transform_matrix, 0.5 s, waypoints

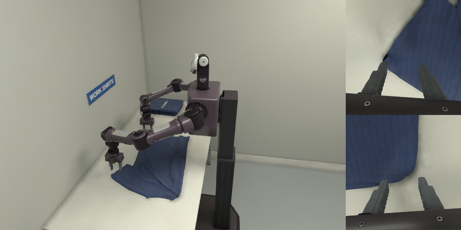R 531 -267 863, 0 0 -100, 100 8 0, 46. L 599 216 862, 4 0 -100, -100 -8 -4, 50. Base. Camera -84 1341 1909, 21 -86 -47, -97 -22 -4
right matrix: -0.077 0.997 -0.001 0.531 0.997 0.077 0.000 -0.267 0.000 -0.001 -1.000 0.863; gripper: 0.046
left matrix: 0.081 -0.996 0.038 0.599 -0.997 -0.081 -0.002 0.216 0.005 -0.038 -0.999 0.862; gripper: 0.050
base: 0.000 0.000 0.000

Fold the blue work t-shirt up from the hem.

right matrix: -0.077 0.997 0.002 0.529 0.997 0.077 -0.007 -0.245 -0.007 0.002 -1.000 0.817
left matrix: 0.081 -0.997 -0.004 0.600 -0.997 -0.081 0.004 0.225 -0.005 0.004 -1.000 0.816
